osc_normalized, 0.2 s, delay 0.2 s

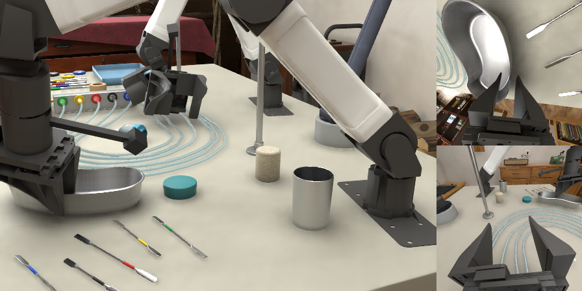R 297 -100 101, -17 97 -16, 96 20 18, 75. L 505 243 24, 12 -33 -94, 31 91 -28, 30. Camera 401 846 303, -17 -93 -33, -98 18 0

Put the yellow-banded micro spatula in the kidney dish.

[0.000, 0.000, 0.000, 0.000, 0.000, 0.000, -1.00, -0.011, 0.078, 0.152, 0.093, -0.181, -0.217, 0.31]
